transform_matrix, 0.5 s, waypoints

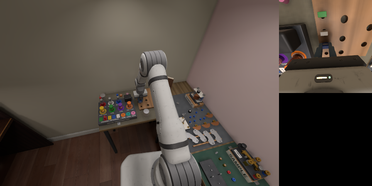R 627 66 755, 0 0 -100, 12 -99 0, 19. Base. Camera 3 141 1528, 68 -8 -73, -11 -99 0
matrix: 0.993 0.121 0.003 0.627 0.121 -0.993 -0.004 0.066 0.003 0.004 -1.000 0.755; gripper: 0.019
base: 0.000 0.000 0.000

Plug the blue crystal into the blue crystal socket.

matrix: 0.927 0.375 0.001 0.621 0.375 -0.927 -0.003 0.077 0.000 0.003 -1.000 0.822; gripper: 0.000
